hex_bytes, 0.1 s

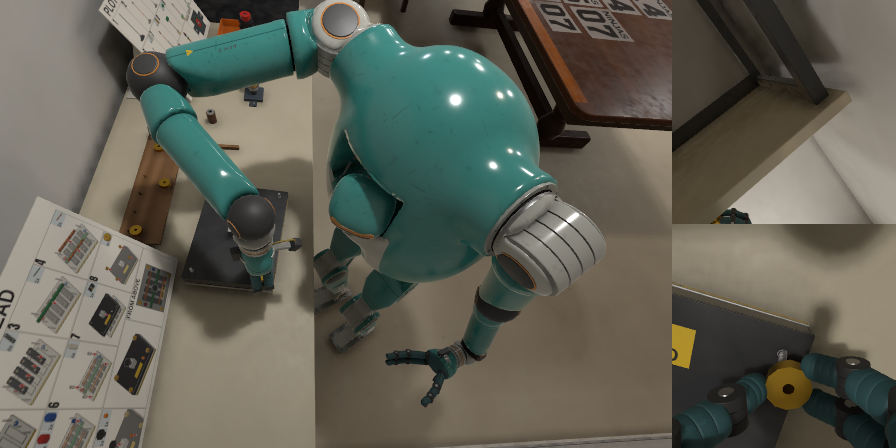R -80 698 266, -2 100 0, 28 0 -96, 18, tips 0 -17 145, 12 18 146, -12 18 146. L 298 934 83, -92 -14 -37, 38 -58 -72, 126, tips 0 75 145, 12 -74 147, -12 -74 147. Base. Camera 1544, 10 86 49, 99 -12 0

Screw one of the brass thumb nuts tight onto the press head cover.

800800800800800800FA9800800800800800800800800800800800800800800800000800800800800800800800800800800800800
